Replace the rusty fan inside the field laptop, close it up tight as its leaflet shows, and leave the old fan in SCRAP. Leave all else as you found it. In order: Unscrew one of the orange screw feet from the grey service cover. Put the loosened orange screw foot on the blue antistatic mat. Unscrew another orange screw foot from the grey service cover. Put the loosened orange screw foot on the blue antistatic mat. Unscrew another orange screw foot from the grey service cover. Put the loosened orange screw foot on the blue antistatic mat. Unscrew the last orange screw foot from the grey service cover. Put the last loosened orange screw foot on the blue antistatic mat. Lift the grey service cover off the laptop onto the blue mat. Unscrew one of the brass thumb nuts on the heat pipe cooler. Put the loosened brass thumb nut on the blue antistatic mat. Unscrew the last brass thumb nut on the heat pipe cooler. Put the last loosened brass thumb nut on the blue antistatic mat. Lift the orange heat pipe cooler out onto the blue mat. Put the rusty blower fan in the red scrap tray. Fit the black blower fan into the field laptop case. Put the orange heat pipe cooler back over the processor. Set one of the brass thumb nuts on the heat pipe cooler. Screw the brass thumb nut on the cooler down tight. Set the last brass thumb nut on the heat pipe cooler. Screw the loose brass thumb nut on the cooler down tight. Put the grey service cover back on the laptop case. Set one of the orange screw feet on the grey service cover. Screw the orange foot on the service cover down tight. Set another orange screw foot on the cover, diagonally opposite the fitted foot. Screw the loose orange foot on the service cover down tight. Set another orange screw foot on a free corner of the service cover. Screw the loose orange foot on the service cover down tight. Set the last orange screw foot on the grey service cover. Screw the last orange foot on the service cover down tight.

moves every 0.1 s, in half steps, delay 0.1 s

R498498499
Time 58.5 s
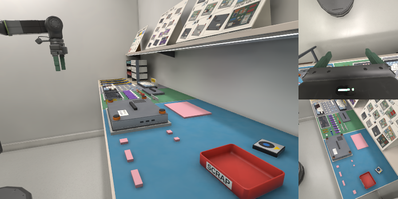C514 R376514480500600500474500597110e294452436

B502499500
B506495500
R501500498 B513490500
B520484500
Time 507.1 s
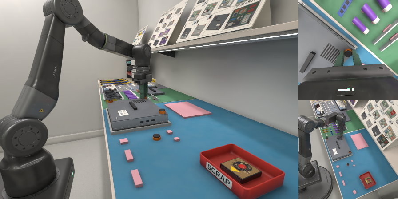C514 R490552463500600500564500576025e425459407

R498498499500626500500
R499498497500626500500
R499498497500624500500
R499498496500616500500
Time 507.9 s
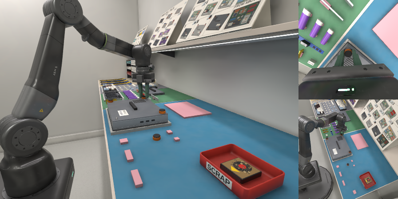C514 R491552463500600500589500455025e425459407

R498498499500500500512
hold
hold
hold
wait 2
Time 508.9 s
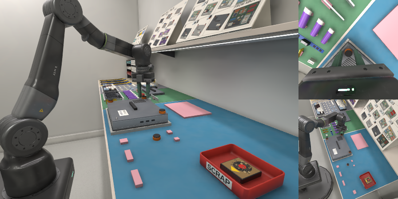C514 R491550463500600500595500468037e424459406

R508484429500414500500
R513496405501412498500
R514500388500412500500
R515502380500410500500
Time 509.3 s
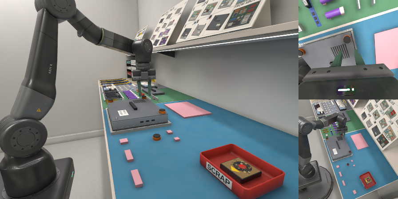C514 R493548447500600501596500529037e422455396

R515502380500410500500
R515502380498410499500
R517504381498410499500
R517504381498412499500
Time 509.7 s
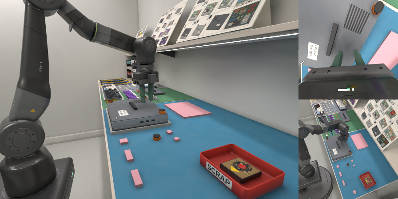C514 R496548422500600501558500581037e419452386

R515504380498412499500
R515502382498410499500
R516504385500410500500
R516504391500410500500
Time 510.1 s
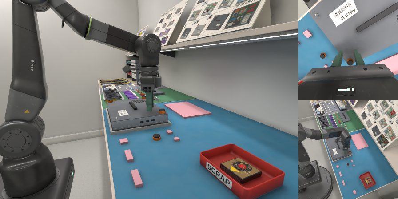C514 R500549397500600501497499600037e418451379

R514504401498410499500
R511508415498410499500
R510514429498412499500
R507522450498416499500
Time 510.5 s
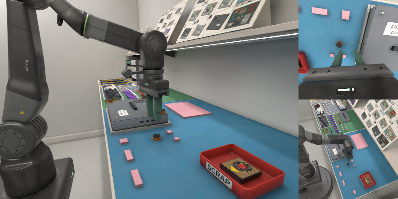C514 R503551377500600501436499577037e421451375

R504528470499424497500
R501528485498452499500
R499520496498482499500
R497510501
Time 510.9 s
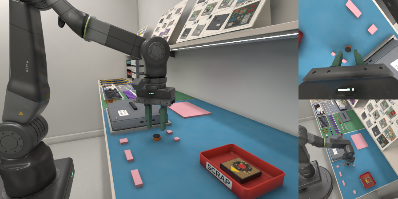C514 R504557371500600500409500542037e424452375

hold
hold
hold
R500510500
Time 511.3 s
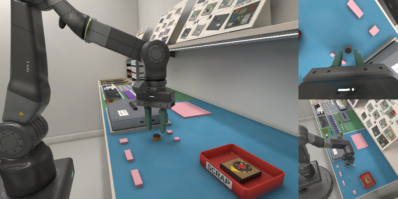C514 R503558371500600500409500542037e424452375

R500520500
R499524502
R499522502
R497518501
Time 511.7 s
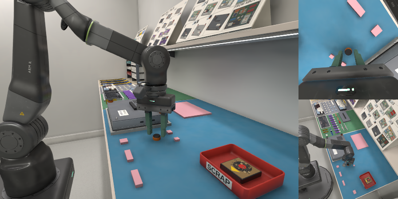C514 R504562371500600500409500542037e426453375

R498512499
R500506500
hold
hold
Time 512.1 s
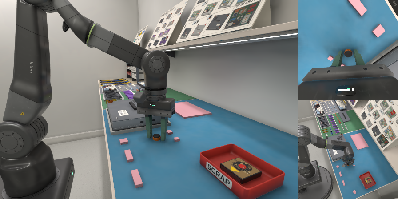C514 R504564371500600500409500542037e427453375

hold
R498498499502500501484
hold
R498500499500500500500
hold
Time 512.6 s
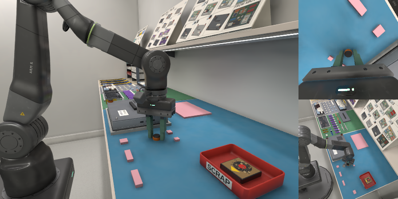C514 R504564371500600500409500542025e427453375

hold
hold
R495492502500488500500
R488482504500466500500
R474470512500442500500
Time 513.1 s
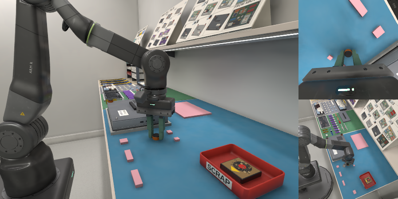C514 R503563372500600500405500532025e426453375

R456462522500424500500
R436458530500416500500
R421456538501412498500
R416456540500412500500
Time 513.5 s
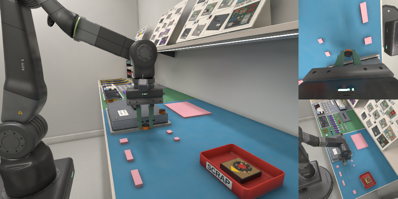C514 R491554378500600500404500473025e410449374

R418456539500412500500
R426462535501412503500
R435470532501410503500
R448484526500412500500
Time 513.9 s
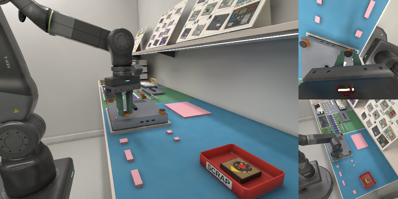C514 R475546385500600500440500420025e393448369

R459498519500416500500
R474510514502436501500
R489518507502468501500
R497516501
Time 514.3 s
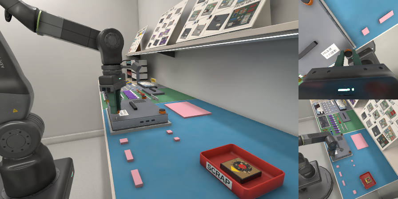C514 R469548388500600501482501402025e388449367

hold
hold
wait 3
R502502501
hold
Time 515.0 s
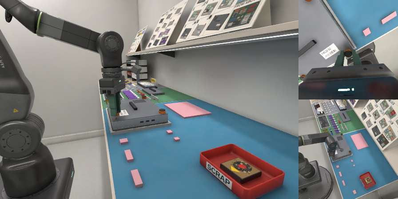C514 R469549388500600501481501402025e389448367

R502500501
hold
hold
R500508500
R500514500
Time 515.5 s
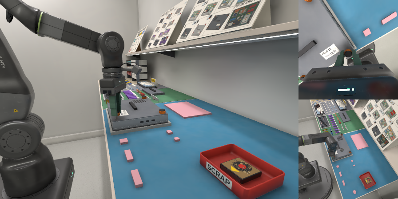C514 R469549389500600501481501402025e389448367

R500514500
R500510500
hold
R500502500
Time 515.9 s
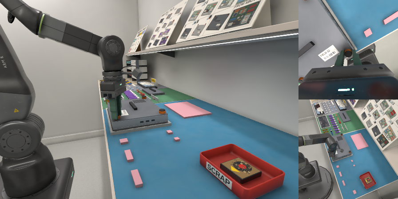C514 R469551389500600501481501402025e390448368

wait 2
R500504500498506499500
R500504500498518499500
R500506500500558500500
R500506500500598500500
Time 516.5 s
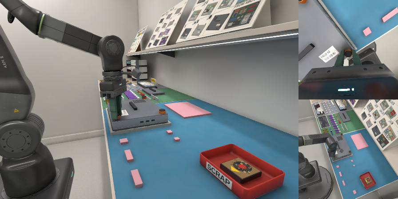C514 R469551388500600500463500407025e391448368

R500506500500618500500
R500504500500624500500
R500504500500624500500
R500504500500624500500
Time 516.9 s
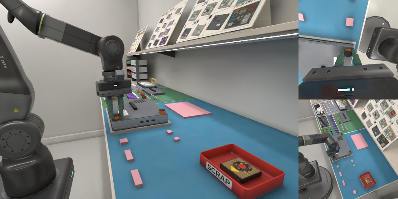C514 R469551388500600500405500469025e391448368

R500504500500624500500
R500504500500624500500
R502504501500624500500
R502504501500624500500
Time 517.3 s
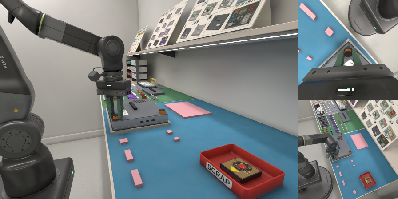C514 R469551388500600500417500555025e391448368

R502504501501622498500
R502504501501622498500
R502504501500624500500
R502504501500624500500
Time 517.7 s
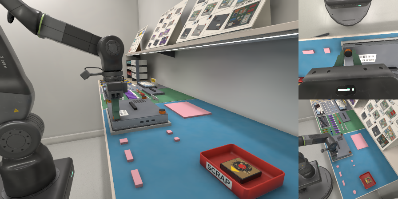C514 R468552389500600500491500600025e391448368

R502504501500624500500
R502504501500624500500
R502504501500624500500
R502502501500624500500
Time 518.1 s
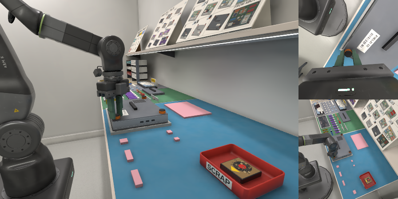C514 R469552389499600500572500569025e391448368

R502502501498624499500
R502502501498622499500
R502502501500622500500
R502502501501624498500
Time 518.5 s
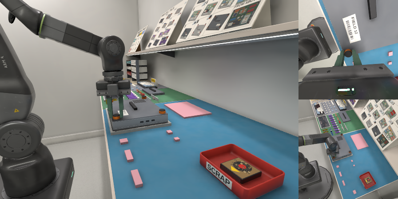C514 R469552389500600500599500488025e391448368

R503502499500624500500
R503502499500616500500
R500502500500574500500
hold
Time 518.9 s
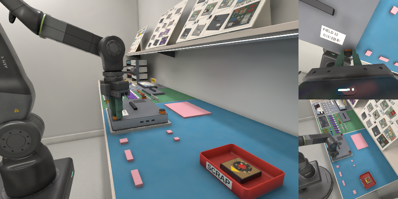C514 R469552389500600500564501423025e391448368

R500502500498506499500
hold
hold
R500502500500494500510
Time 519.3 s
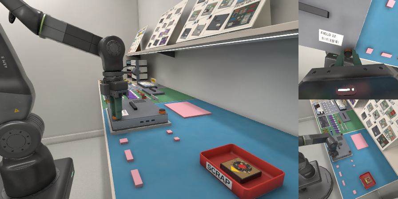C514 R469552389500600500562500421025e391448368

R500502500500480500506
R500502500500442500500
R500502500500402500500
R500500500500382500500
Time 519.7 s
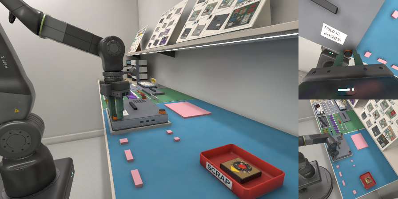C514 R469552389500600500588500452031e391448368

R500498500500378500500
R500498500502378501500
R500500500502378501500
R501500498500378500500
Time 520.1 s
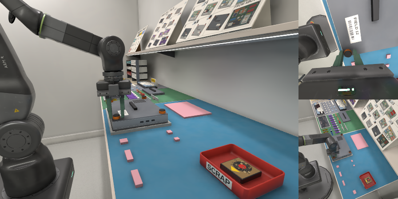C514 R469552389500600500592500539031e391448368

R501500498500378500500
R498498499500378500500
R498498499500378500500
R500500500500378500500
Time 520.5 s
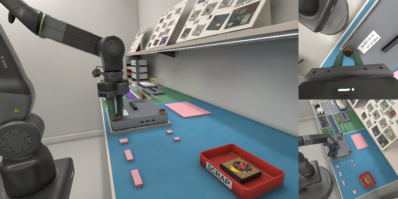C514 R469552389500600500527500596031e391448368

R500500500500378500500
R500500500500378500500
R500500500500378500500
R500500500500378500500
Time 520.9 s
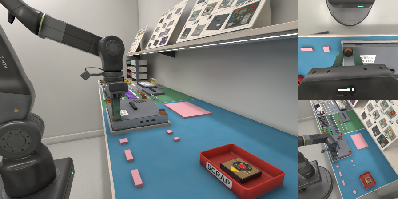C514 R469552389500600500442500581031e391448368

R500500500500378500500
R500500500500378500500
R500500500500378500500
R500500500500378500500
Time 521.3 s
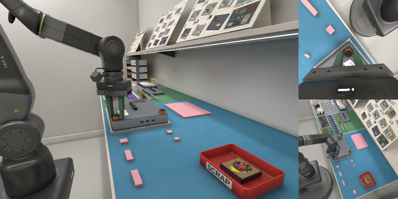C514 R469552389500600500400500506031e391448368

R500500500500378500500
R500500500500378500500
R500498500500378500500
R500498500500378500500
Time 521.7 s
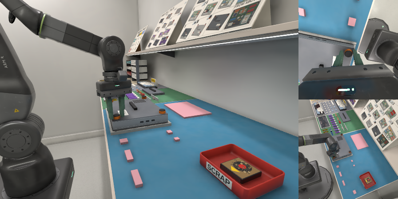C514 R469552389500600500433500425031e391448368

R500500500501378498500
R500500500500378500500
R500500500500386500500
R500500500500428500500
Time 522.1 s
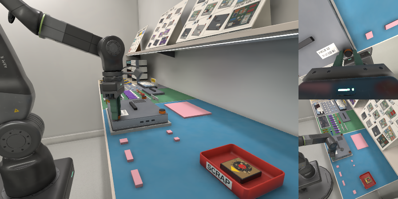C514 R469552389500600500515500401031e391448368

hold
R500500500500496500500
R500500500
hold
R500500500500502500489
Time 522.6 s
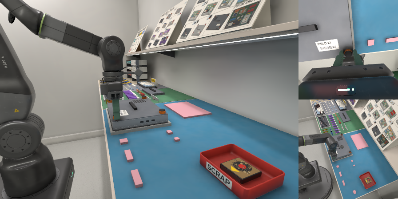C514 R469552389500600500526500404031e391448368

R500500500500508500500
R500500500500520500500
R498500499500558500500
R498500499500598500500
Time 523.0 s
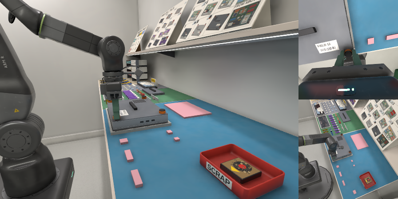C514 R469552389500600500506500400025e391448368

R500500500500618500500
R500500500500622500500
R499500502500622500500
R499500502500622500500
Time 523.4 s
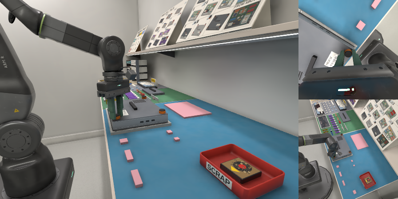C514 R469552388500600500427500432025e391448368

R499500502500622500500
R499500502500622500500
R501500503500622500500
R501500503501622498500
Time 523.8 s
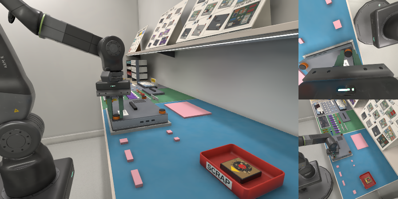C514 R469552388500600500401500514025e391448368

R501500503501622498500
R501500503500622500500
R502500501500622500500
R502500501501622498500
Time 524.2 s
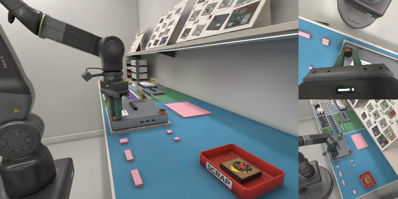C514 R468552388499600500449500586025e391448368

R504500501501622498500
R504500501500622500500
R504500501500622500500
R502500501501622498500
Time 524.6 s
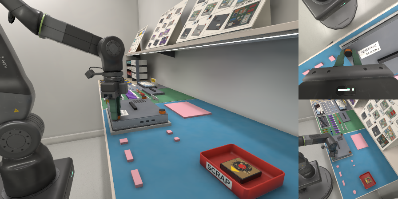C514 R468552389499600500535500593025e391448368

R503500499499622497500
R503500499500622500500
R503500499500622500500
R503500499500622500500
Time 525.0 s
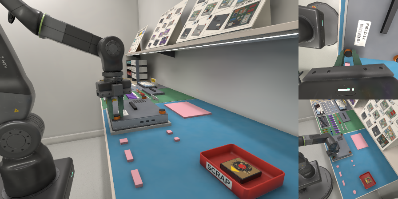C514 R469552389500600501595500531025e391448368

R503500499498622499500
R501500498498622499500
R501500498500622500500
R501500498500614500500
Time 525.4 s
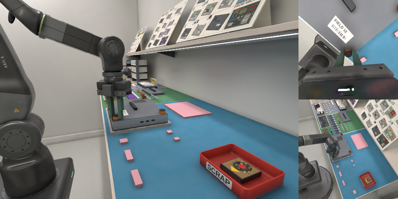C514 R469552389500600500583500445025e391448368

R501500498500572500500
R501500498500528500500
hold
hold
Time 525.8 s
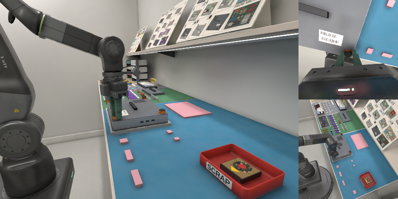C514 R469552389500600500561500421025e391448368

R500500500500492500510
R500500500500478500506
R500500500500440500500
R501500498500402500500
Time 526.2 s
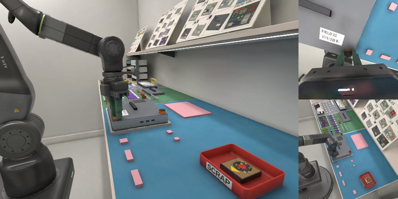C514 R469552389500600500576500435034e391448368

R501500498500382500500
R500500500500378500500
R499500502500378500500
R498498499500378500500
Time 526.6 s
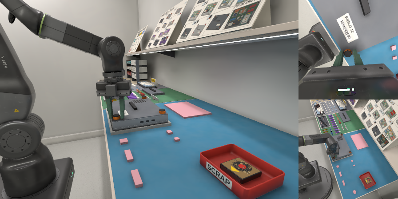C514 R469552389500600500599500517031e391448368

R498498499500378500500
R500500500500378500500
R500500500500378500500
R500500500500378500500
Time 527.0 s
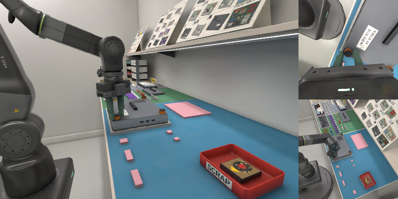C514 R469552389500600500548500588031e391448368

R500500500500378500500
R500500500500378500500
R500500500500378500500
R500500500500378500500
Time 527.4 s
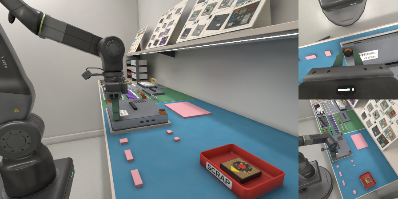C514 R469552389500600500462500592031e391448368

R500500500500378500500
R500498500500378500500
R500498500500378500500
R500500500500378500500
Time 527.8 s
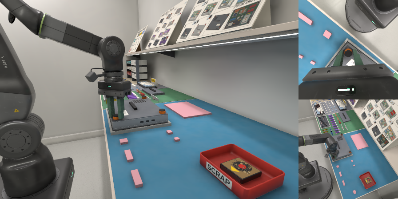C514 R469552389500600500404500528031e391448368

R500500500500378500500
R500500500500378500500
R500500500500378500500
R500500500500378500500
